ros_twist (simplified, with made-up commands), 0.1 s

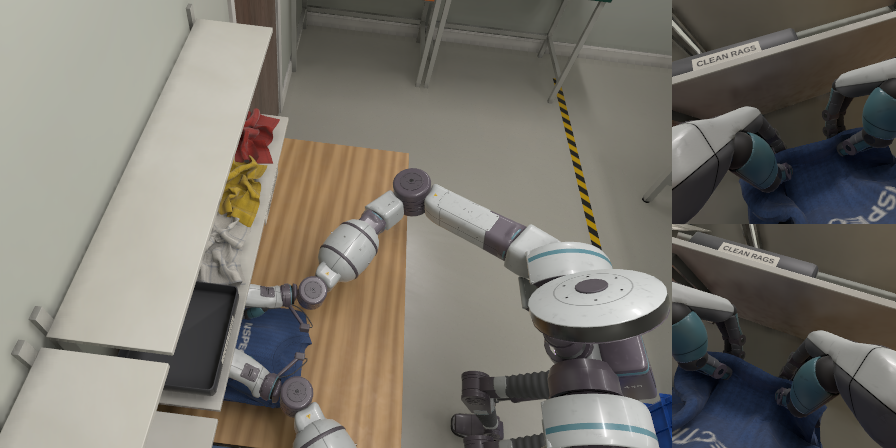R 974 -59 915, 77 31 -56, 59 0 81, 2, tips 22 48 152, 30 70 153, 6 71 154. L 976 53 915, 76 -31 -57, -60 0 -80, 1, tips 23 -49 152, 29 -71 154, 6 -71 154. Base. Camera 692 511 2194, 0 -59 -81, -99 -10 7

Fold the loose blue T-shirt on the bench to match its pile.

right_twist: {linear: {x: -0.122, y: -0.002, z: 0.086}, angular: {x: -0.03, y: -0.31, z: -0.01}}
right_gripper: {position: 0.000}
right_thumb: {thumb_x: 0.000, thumb_y: 0.000, thumb_z: 0.000}
right_index: {index_x: 0.000, index_y: 0.000, index_z: 0.000}
right_middle: {middle_x: 0.000, middle_y: 0.000, middle_z: 0.000}
left_twist: {linear: {x: -0.123, y: -0.001, z: 0.086}, angular: {x: 0.01, y: -0.30, z: 0.01}}
left_gripper: {position: 0.000}
left_thumb: {thumb_x: 0.000, thumb_y: 0.000, thumb_z: 0.000}
left_index: {index_x: 0.000, index_y: 0.000, index_z: 0.000}
left_middle: {middle_x: 0.000, middle_y: 0.000, middle_z: 0.000}
cmd_vel: {linear: {x: 0.000, y: 0.000}, angular: {z: 0.00}}
